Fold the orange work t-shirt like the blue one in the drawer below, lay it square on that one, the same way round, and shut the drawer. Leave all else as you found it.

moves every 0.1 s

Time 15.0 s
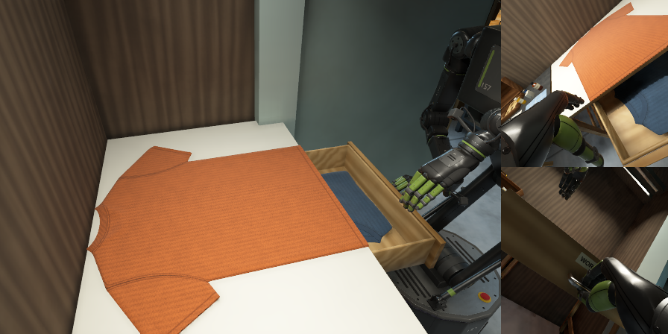C537 R622696464424562482440422484000t515541623i521551624m504549624r488555621l472557609e683661548 L605636401500600500597500524096t515512623i521394624m504394625r487393622l472396602e682624367

R518497505
R514497505
R511497504
R507497503
hold
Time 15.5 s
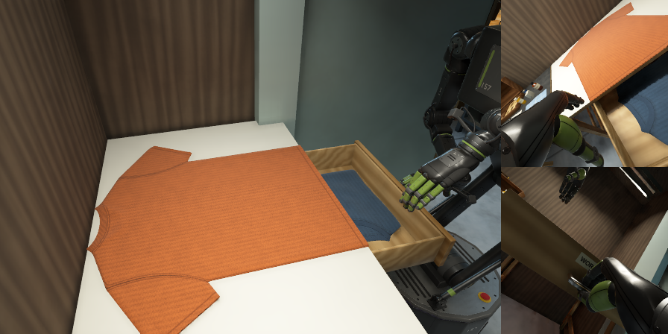C537 R629696466424562482440422484000t515541623i521551624m504549624r488555621l472557609e686661550 L605636401500600500597500524096t515512623i521394624m504394625r487393622l472396602e682624367

hold
hold
R496497500
R491497499
R484497497t504533482i498483491m501497499r500498500
R478497495
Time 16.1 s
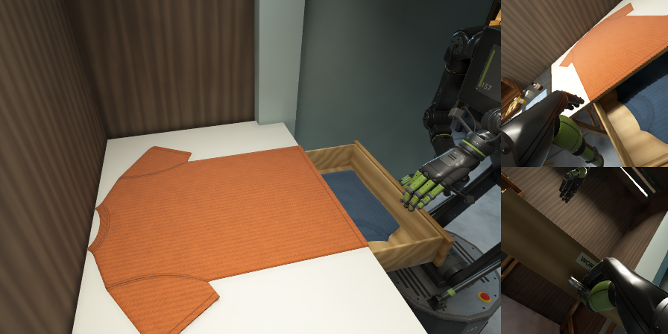C537 R626696465424562482440422484000t515541623i521549624m504548623r488553620l472557609e685661549 L605635402500600500597500524096t515512623i521394624m504394625r487393622l472396602e682624367

R473497494m501494497r500499500
R471497494r500498500
R470497494
R470497494
R470497494r500497499
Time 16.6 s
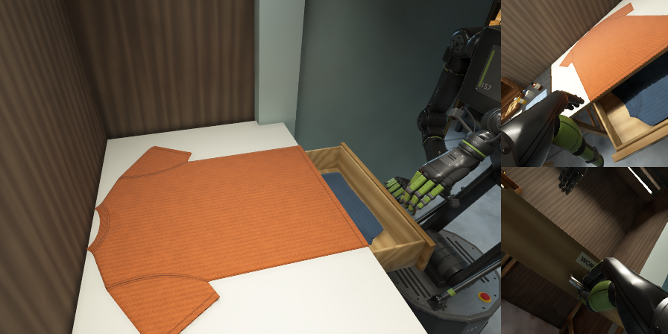C537 R611696461424562482440421484000t515541623i521549624m505547623r488552621l472557609e677662545 L605636401500600500597500524096t515512623i521394624m504394625r487393622l472396602e682624367

R469497494
R470497494i498484492
R470497494t504533482
R470497494i498483492m500494497
R470497493
